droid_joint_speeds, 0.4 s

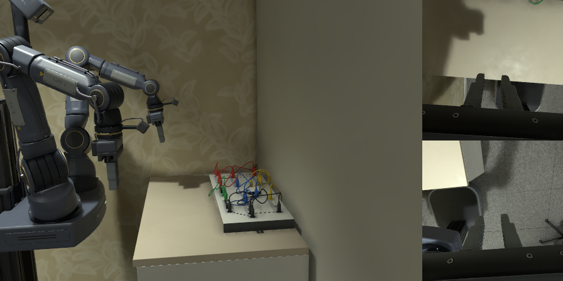R joints 58 -11 29 111 -12 70 -26, 290 -389 1065, 0 1 -100, -1 -100 -1, 25. L joints 5 2 0 111 -22 59 3, 390 303 1040, 14 0 -99, 0 -100 0, 25. Torso joints 514. Base. Camera 462 -1405 1371, 8 98 -20, 100 -9 -3

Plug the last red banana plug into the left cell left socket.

[0.00, 0.00, 0.00, 0.00, 0.00, 0.00, 0.00, 0.77, 0.03, -0.19, -0.04, -0.05, 0.04, 0.44, -0.17, 0.78, 0.000, 0.000, 0.000, 0.000]
